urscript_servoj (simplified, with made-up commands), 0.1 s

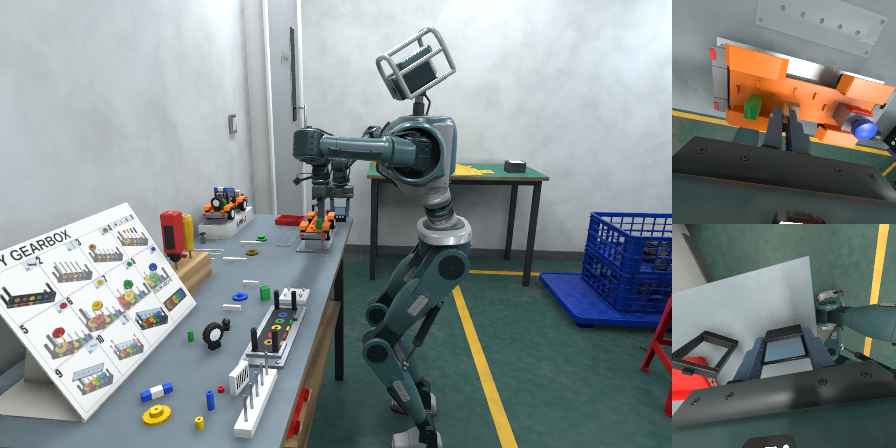R joints 88 66 -112 130 -106 73 -23, 324 -248 834, 1 0 -100, -100 0 -1, 51. L joints 97 21 -105 113 -89 75 91, 359 31 895, 0 0 -100, 1 -100 0, 7. Torso joints 372. Base. Camera 119 1523 1298, 12 -95 -27, -99 -12 -1
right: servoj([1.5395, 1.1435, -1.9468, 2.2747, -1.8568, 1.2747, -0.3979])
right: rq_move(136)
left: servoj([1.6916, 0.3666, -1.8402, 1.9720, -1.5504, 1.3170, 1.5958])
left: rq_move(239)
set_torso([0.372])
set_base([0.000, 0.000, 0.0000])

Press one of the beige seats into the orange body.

right: servoj([1.5400, 1.1437, -1.9464, 2.2743, -1.8551, 1.2755, -0.3987])
right: rq_move(158)
left: servoj([1.6852, 0.3658, -1.8462, 1.9687, -1.5563, 1.3132, 1.5946])
left: rq_move(255)
set_base([0.000, 0.000, -0.0002])
